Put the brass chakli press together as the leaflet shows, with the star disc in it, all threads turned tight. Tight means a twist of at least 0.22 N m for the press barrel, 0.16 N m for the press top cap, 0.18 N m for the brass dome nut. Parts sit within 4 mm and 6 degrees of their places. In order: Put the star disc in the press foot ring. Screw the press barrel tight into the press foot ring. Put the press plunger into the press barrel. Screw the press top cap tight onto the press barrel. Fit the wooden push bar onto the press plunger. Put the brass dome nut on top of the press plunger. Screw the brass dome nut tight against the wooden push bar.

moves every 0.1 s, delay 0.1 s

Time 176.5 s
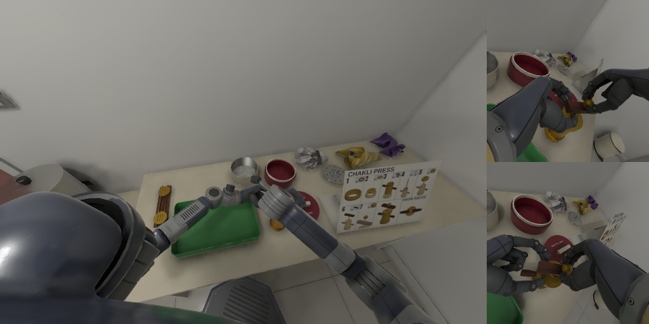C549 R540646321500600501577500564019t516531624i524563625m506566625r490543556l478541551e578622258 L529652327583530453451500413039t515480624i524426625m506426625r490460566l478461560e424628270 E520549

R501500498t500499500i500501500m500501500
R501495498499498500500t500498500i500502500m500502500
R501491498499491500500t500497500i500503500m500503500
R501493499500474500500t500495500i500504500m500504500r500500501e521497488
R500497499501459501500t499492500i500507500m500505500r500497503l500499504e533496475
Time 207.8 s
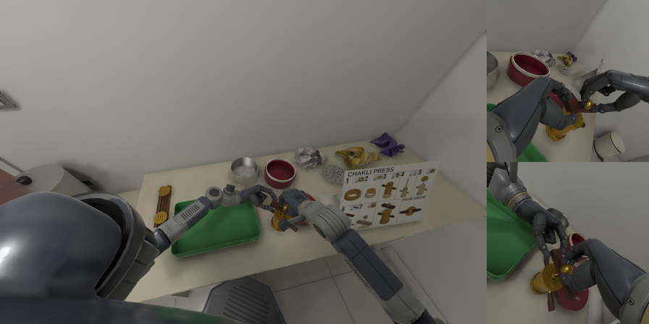C549 R541647320497599512479488597017t513532623i524561624m505567625r490541557l479540552e597621231 L529653327583530453451500413029t515475625i523431626m507431625r490460566l479461560e424628270 E520549

R501505499499517500500r500501499l500501499
R501505499500517500500r500501499e480511500
R502504499499518500500e481510502 Li501502500m500502499
R502504499499518500500
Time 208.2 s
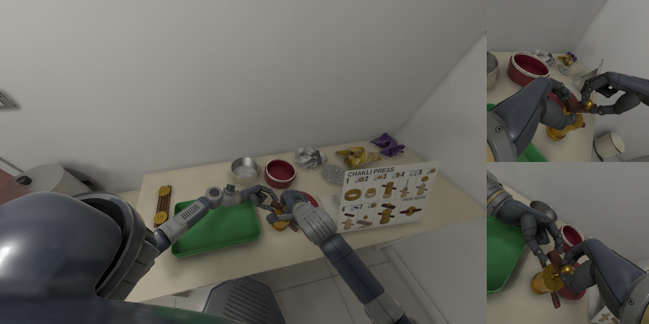C549 R541647320500599512503488599017t513531623i524560624m505566625r490542556l478541551e588626231 L529652327583529453451500413029t515475625i524431625m506431626r490460566l479461560e424628270 E520549

R502504498499518499500 Li500502500
R502504498499518499500t507526490i498491497m500482493r500501500
R502504498499517500500
R502504498500517500500 Lm501502500
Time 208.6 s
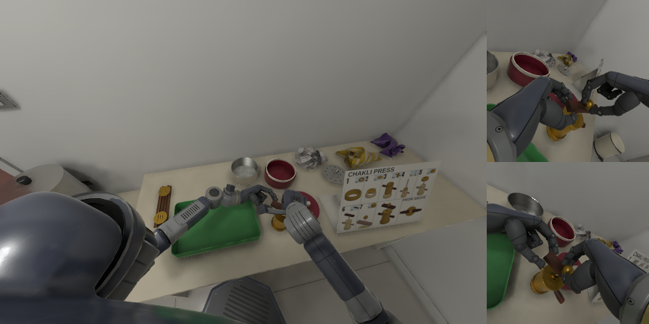C549 R541647320503599511528489595017t511531623i524559624m506567625r490542556l478542551e580630233 L529653327583529453451500413028t515475625i524431626m506431625r490460566l479461560e424628270 E520549

R502504498500517500500
R502504498499512500500t509525491i498492497
Li499503499m500503499
Rt510524491i498493498
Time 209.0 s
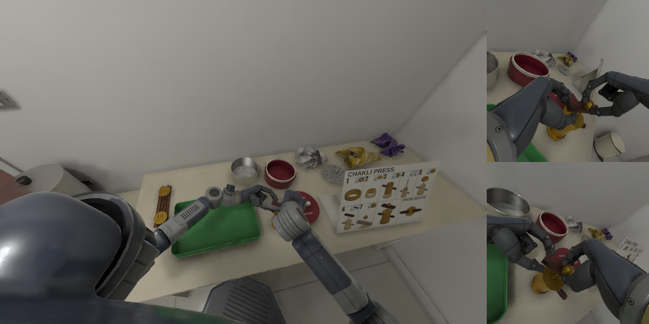C549 R540647320505599511544488589017t510531623i524558624m506567625r490543556l478542551e576631237 L529653327583529453451500413029t515475625i524431626m507430626r490460566l479461560e424628270 E520549

R502504498499502500500t511525491
Lm499504499
Rt507525491i499493498m499480492 Lm499503499
Rt498519493m500481492
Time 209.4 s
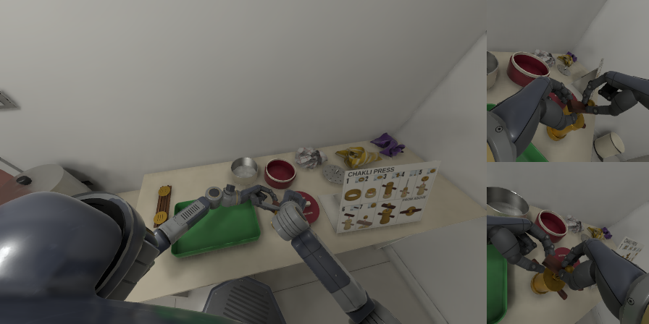C549 R540648321505599511545488588010t520535623i522555623m506565625r490543556l478542551e576630238 L529653327583530453451500413027t515475625i523432625m506433625r490460566l479461560e424628270 E520549

Rt499512496i500497499m500487495
R502502497t500503499i499500500m500497499 Li500502500m500501499
R502501497t500499500i500502500m499501500
R502500498t500497500i500503500m500502500
R501499498t499496500i500504500m500503500 Li500501500
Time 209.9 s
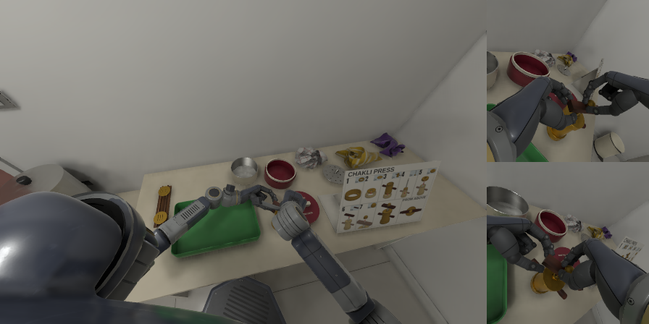C549 R541647320505599510545489588012t521535623i523556623m505567625r490543556l478542551e576630238 L529653327583529453451500413027t515475625i524433625m506433624r490460566l479461560e424628270 E520549

Rt499493501i500508501m500505500r500500501l500500501 Lm500499500
Rt496485501i501518501m500512500r500499502l500500503 Lm500498501
R501499499t496487501i500520501m500509500r500498506l500499503
Rt496491501i500514500m501503500r500499504l501498505 Li500500499
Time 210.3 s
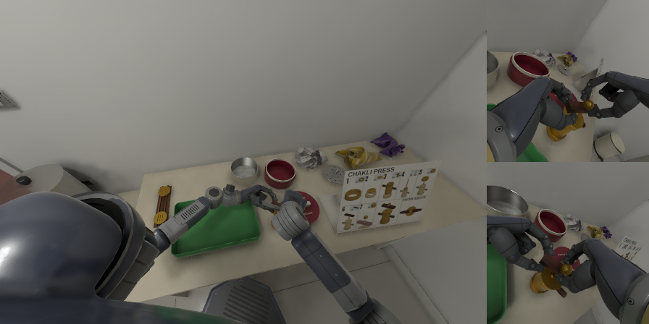C549 R541647320505599510546489588035t519523624i523571625m506576625r490542558l478541553e575630238 L529652327583530453451500413027t515474625i524433625m506432625r490460566l479461560e424628270 E520549

R500499499i500503501 Li500499500
Ri501497500r500500502l500500503
R500500499498500501500t499502500i501496500m500497500r500499505l500499503
R501501500494500503500t499503500i501500500m500499500r500499504
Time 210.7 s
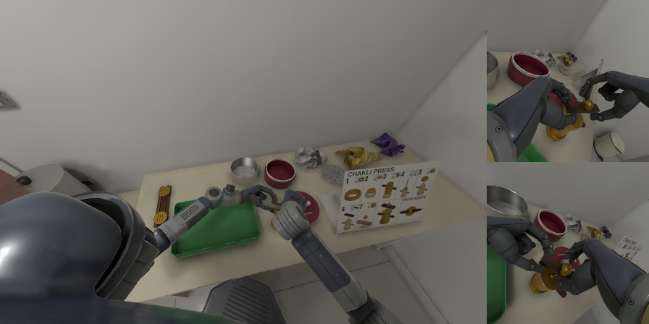C549 R541647320505599509546490588044t516517624i524577625m507576625r490541562l478540557e575630238 L529652327583530453451500413028t515474625i524432625m506431625r490460566l479461560e424628270 E520549

R501499500491499504500t500509499i500498500m500497499r500500501l501500501
R501493500494497503500t499500500i499500500m500499500r500500501l501500501
R502490500498493501500t500498500i500498500
R502493499500483500500e510498493
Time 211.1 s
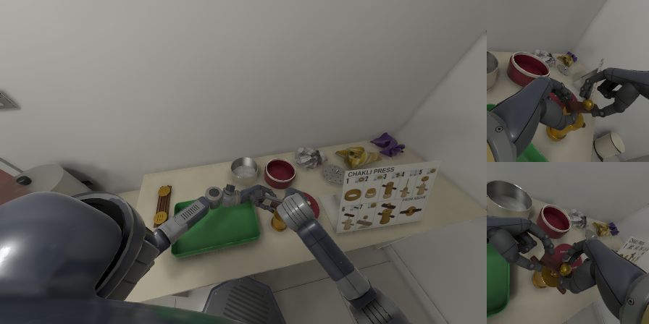C549 R541646320500600500543500590038t515522624i524576625m506574625r490540566l479539560e577628243 L529653327583530453451500413028t515474625i524432625m506431625r490460566l479461560e424628270 E520549

R501498498500474500500e513499485
R501500498500471500500i500499500
R500500498502474500500
R500501498508485500500
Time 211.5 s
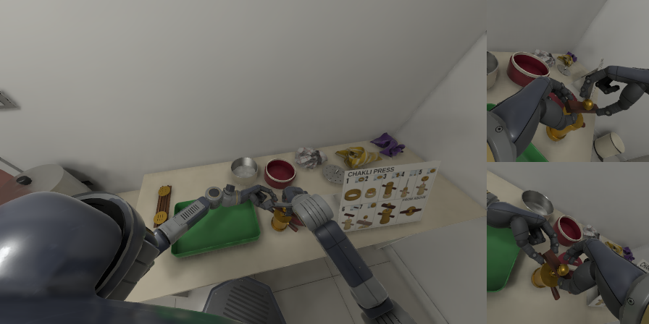C549 R541645320501600500507500600040t515519624i524574625m506574625r490540566l479539560e582628238 L529652327583530453451500413028t515474625i524432625m506431625r490460566l479461560e424628270 E520549

R500500497511495501500
hold
R499499498502501500500
hold
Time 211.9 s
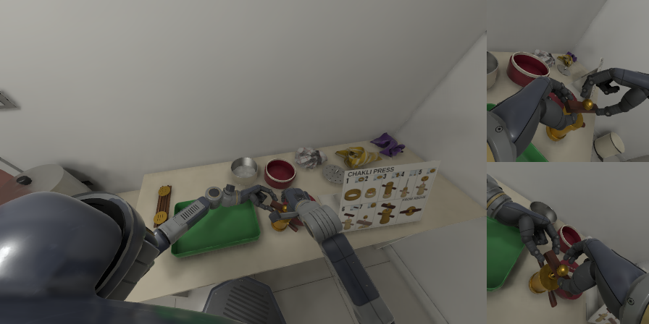C549 R542645320500599511498489599039t515519624i524574625m506574625r490540566l479539560e579631228 L529652327583530453451500413028t515474625i524432625m506431625r490460566l479461560e424628270 E520549

hold
hold
R500504499t500501500i500499500m500498500
R499507499t500510500i500490500m500490500
